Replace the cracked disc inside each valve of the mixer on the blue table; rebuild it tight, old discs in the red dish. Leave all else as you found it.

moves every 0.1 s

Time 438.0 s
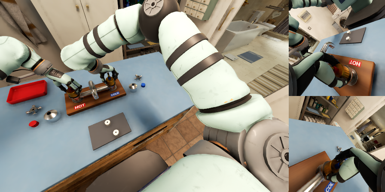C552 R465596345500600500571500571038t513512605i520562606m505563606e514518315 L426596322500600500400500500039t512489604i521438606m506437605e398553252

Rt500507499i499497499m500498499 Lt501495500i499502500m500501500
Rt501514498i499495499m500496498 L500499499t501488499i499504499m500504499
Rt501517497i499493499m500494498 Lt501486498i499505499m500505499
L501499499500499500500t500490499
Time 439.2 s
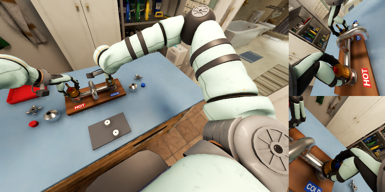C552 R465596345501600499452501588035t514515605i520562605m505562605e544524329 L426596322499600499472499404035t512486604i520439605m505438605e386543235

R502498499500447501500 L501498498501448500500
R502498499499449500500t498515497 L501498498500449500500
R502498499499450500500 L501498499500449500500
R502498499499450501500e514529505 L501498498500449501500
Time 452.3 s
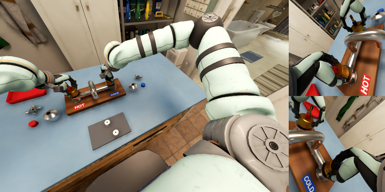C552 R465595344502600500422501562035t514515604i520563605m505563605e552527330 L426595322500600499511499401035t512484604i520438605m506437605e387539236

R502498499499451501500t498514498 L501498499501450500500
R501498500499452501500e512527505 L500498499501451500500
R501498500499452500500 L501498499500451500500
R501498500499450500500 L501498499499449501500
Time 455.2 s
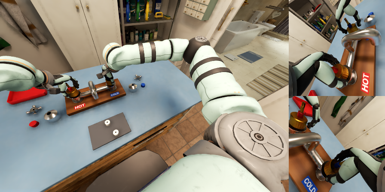C552 R465595345500600499444501583048t513509605i520569605m506570605e554542333 L426595322498600499481499402048t513491605i520430605m506430606e389530237

R500499499500549499500 L499499500500548499500e490537496
R500499499500551499500 L499499500500550498500
R500498499501552499500e448471485 L500499500500552498500
R501498499501552499500 L502499499500552499500
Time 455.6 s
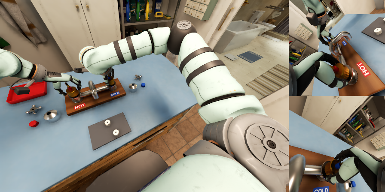C552 R465595345499600500517500598048t513509605i520569605m506570605e536533330 L426595322500600499418499443048t513491605i520430605m506430606e388545239

R502497499500551499500 L502498499501551500500
R502499498499544498500e452473470 L502498499501544500500e526519533
R501498499500534499500e455467464 L503499499500533500500e525518528
R500495500501518500500e473481476 L502500498500518501500
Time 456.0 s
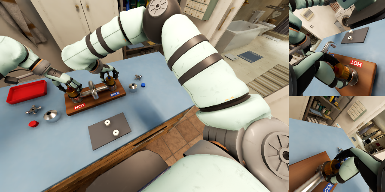C552 R465595345500600500569500572048t513509605i520569605m506570605e516519317 L426595322501600500400501498048t513491605i520430605m506430606e397553251

R500496499501505500500
R502498498500501500500
R502499499 L501498500
L501498500
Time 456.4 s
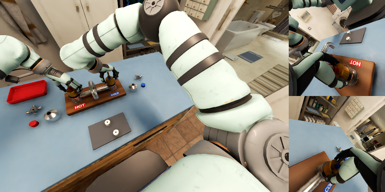C552 R465595345500600500571500570048t513509605i520569605m506570605e514518315 L426595322500600501400500500048t513491605i520430605m506430606e398553253

Rt500503500i500497500m500496500 Lt500497500i500503500m500504500
Rt500504500i500495500m500495500 Lt500495500i500505500m500506500
Ri500495500m500495500 Lt500495500i500505500
Rt499504500i500495500m500495500 Lt500495500i500505500m500506500
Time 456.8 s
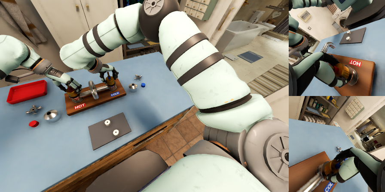C552 R465595345500600500571500571040t513512605i520565605m506565605e514518315 L426595322500600500400500500039t513487605i520435605m506436606e398553253

Rt499504500i500495500m500495500 Lt500496500i500505500m500506500
Rt499500500m500494500 Lt500501500i500505500m500501500
Rt500503499i500499500m500498499 Lt500497500i500501500m499502499
Rt501510498i499497499m500497498 Lt501490498i500503499m499505498
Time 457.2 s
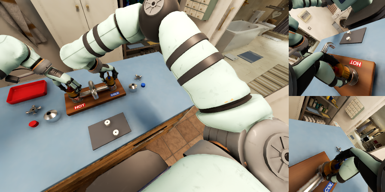C552 R465595345500600500571500571037t513512605i520563605m506562606e514518315 L426595322500600500400500500038t513487605i520437606m505438606e398553252

Rt501516497i499495499m500495498 Lt501484497i499506499m499507498
Rt501516497i499494499m500494498 Lt501484497m500507498
R501498499500496500500t501516497i500493499m499492498 L501498499500496500500t501484497i499508498m500509497
R501498500500481500500i500492499 L501498499499481500500i499509498
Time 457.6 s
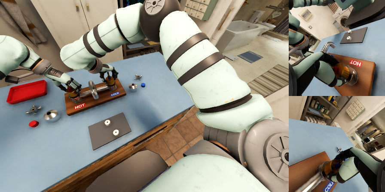C552 R465595345501600500566500575035t513515604i520563605m505562605e515518315 L426595322500600500400500493035t512485604i520438605m505438605e398553252

R501498500500465501500 L501498499499465501500
R501498499500454501500 L501498499500454501500i499508499m500509498
R501498499500449500500 L501498499500449500500
R501498499500448500500 L501498499501447500500
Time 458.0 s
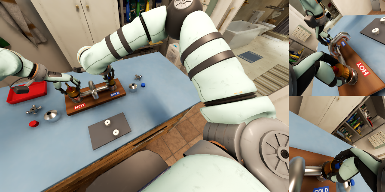C552 R465595345501600500511500599035t513515604i521562605m504562605e530518323 L426595322499600499422499438035t512485604i520438605m505438605e388551240

R502498499499447501500 L501498499501447500500
R502498499499447501500 L501498498501447500500
R502498499500447501500 L501498498500447500500
R502498499500446500500 L501498499500447500500
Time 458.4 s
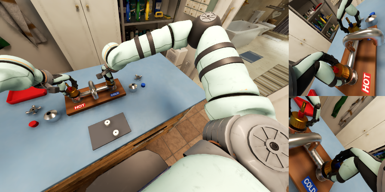C552 R465595344501600500428501570035t514515604i521563605m504562605e551527330 L426595322500600499501499400035t511485604i520438605m505438606e386540235

R502498499499447500500 L502498499500447501500
R501497500499450501500t498514498m501492498e516525505 L501498499500449501500
R501497500499451501500 L501497499500451501500t504484497
R501498500499450501500 L502497499500450501500
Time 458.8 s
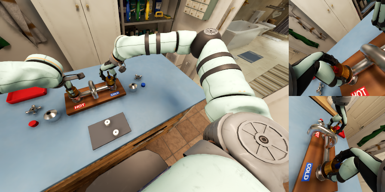C552 R465594345501600501400501499035t513515605i521563605m505563605e559536332 L426595322501600500571499429035t512485604i520438605m505438606e395532247

R500498500499448501500 L501498499500448502500
R501498500499447500500 L501498499499447502500
R501498499499448500500 L502497500499448501500
R500496499499456500500e457518495 L502495500499455501500e546484524
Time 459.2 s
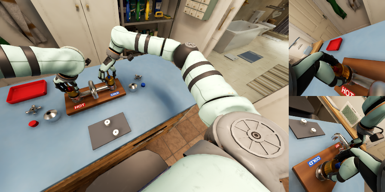C552 R465594345500600500429500429035t513516605i521563605m505563606e547548333 L426595322500600499600500500035t513486604i520438605m505439606e412525260

R500494499499466500500t500513497i498491498e461516493 L502493499499466501500e548477518
R501495499500480500500e474510494 L502493500500480501500e534483510
R501497498500493500500 L502494500e513495503
R501498497t501513498i498493499m500493498 Le503501501
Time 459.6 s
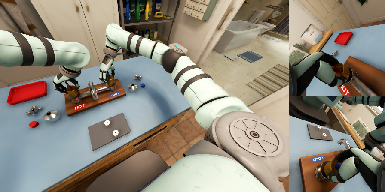C552 R465594345500600500449500414035t512514604i521562605m505562605e537553331 L425594322500600500597501525035t514486605i520438606m505439606e425519264

hold
hold
Lt500484497m500507498
hold
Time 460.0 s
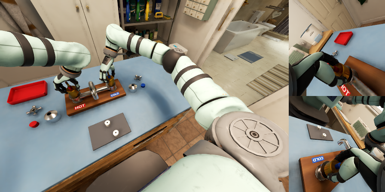C552 R465594345500600500449500414035t512514605i520562605m505562605e538553331 L426594322500600499597501525035t514486605i520438606m505439606e426518265

R500497498 L500497498
R499497497
Rt502514498 L499497498
Rm500493498
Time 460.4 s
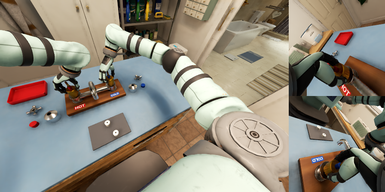C552 R464594345500600500449500414035t512514605i520562605m505562605e537553331 L425594322500600499597501525035t513486605i520438606m505439606e425518264

Rt502515497 L500498498
Ri499492499
R501493498 L500493498
R501483498e494498501 L500483498
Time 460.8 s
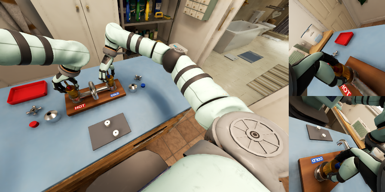C552 R464592345500600500449500414035t513515605i520562606m505562605e537553331 L425592322500600499597501525035t513486605i520438606m505439606e425518264

R504477502500507500500e503497502 L496477497500507500500
R511477509500523500500 L486478495500523500500t499484497
R520483519500537500500 L471483493500537499500
R530494530500546500500 L456494489500546499500
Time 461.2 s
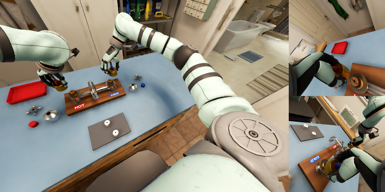C552 R471584351500600500419500442035t513515605i520562606m505562605e548550333 L416584320500600499599500483035t512485604i520438606m505438606e414512255

R535505536500550500500 L449505487500550499500
R535515536500549500500 L448516486500549500500
R528527528500541500500 L458527488501541500500
R515541514500527500500 L477541493501527500500
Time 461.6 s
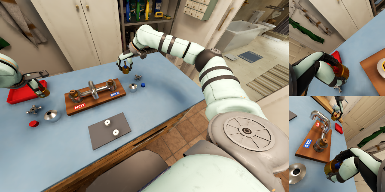C552 R485594366500600500400500505035t513515605i520562606m505562605e571551332 L397594316499600499567500426035t512485604i520438606m505438606e388525233

R505546504500514500500e505517498 L492547497500515500500
R501539501500506500500e499516499 L499540499500507499500
R501529499501502500500e498515499 L501529499
R501519498e497512499 L501520498500501500500
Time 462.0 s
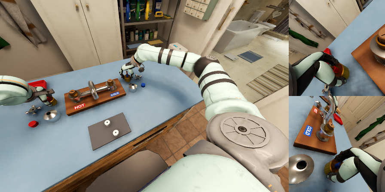C552 R485610366500600500401500515035t513515605i520562606m505562605e573557330 L396610315500600499559499419035t512485604i520438606m505438606e385536231

R500511497e496508500 L501512498t502484497
R500504497500500500500 L501504498
hold
Rt500515497i498491498m501492498
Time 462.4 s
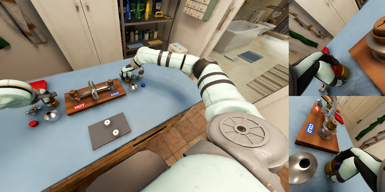C552 R485613366500600500401500515035t513515605i520562606m505562605e572559330 L396612315500600499559499419035t512485604i520438606m505438606e385538232

hold
hold
Rt500512498i499493498m500494498 Lt502487498i499507499m500506498
R501498499t500505500i500498500m500498500 L500499499t501495499i500503499m500503499
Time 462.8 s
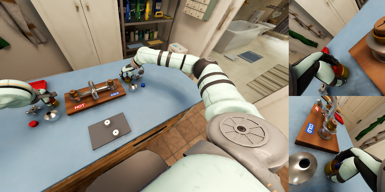C552 R485613366500600500401500515035t513514604i520562605m506562605e572559331 L396613315500600499559499419035t513486604i520438606m505438606e385538232

R501498499500499500500t501500500i500501500m500501500 Lt500501500i500499500m500499500
R500498499t501499500i500502500 Li500499500
Rt500499500i500502500m500502500 L501498499501501500500t499501500i500498500m500498500
R500496498t500498500i500502500m500502500 L501496499t500502500i500498500m500497500
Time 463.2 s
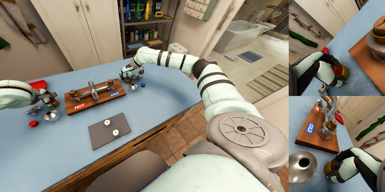C552 R485613366500600500401500514040t513512605i520564605m506564606e572559331 L396613315500600500558500419039t512488604i520436606m505436606e385538232

R501485498t500495500i500505500m500506500 L500487499500500500500t500505500i500494500m500494500
R501472499t500493500i500508500m500509500 L500475499t500508500i500492500m500491500e502486499
R501460499t500495500 L501460499t500505500e503477496
R501454499500501500500 L504450500
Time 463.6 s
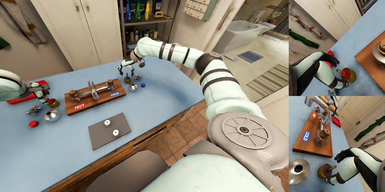C552 R485600367500600500401500514053t513506605i520572605m506572606e573554331 L396600316500600500559500419053t512494605i520428606m505428606e385532230

R500464498 L520453507500504500500
R500479499 L537462514500509500500
R500491500 L546470520500512500500
R501497500m499500500 L551474522500513500500
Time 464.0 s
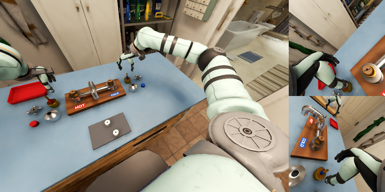C552 R485592367500600500401500515054t513506605i520572605m506573606e573549331 L412584323499600500547500412054t512494605i520428605m505427606e390524235

L554476522500514500500
L554478521500514499500
R500498498 L555485521500514499500e527495530
L555492522500514500500
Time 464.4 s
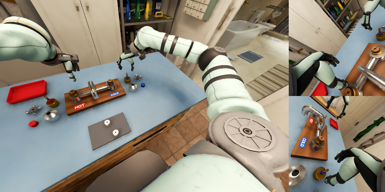C552 R485591366500600500401500515055t513506605i520572605m505573606e573549331 L437576333499600499526499404054t512494605i520428605m505427606e400519247

L556497523501514500500
L555501522501514499500
L547512518500513499500
L537520514501511499500
